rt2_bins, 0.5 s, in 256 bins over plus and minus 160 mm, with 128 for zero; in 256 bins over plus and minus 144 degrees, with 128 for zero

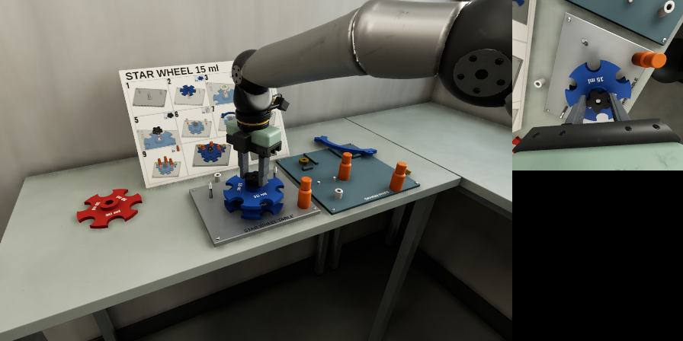R 718 -3 76, 0 0 -100, -100 -7 0, 42. Base. Camera 336 399 422, 58 -63 -51, -73 -68 0

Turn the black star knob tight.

0 128 127 128 128 128 89 180 128 128 128
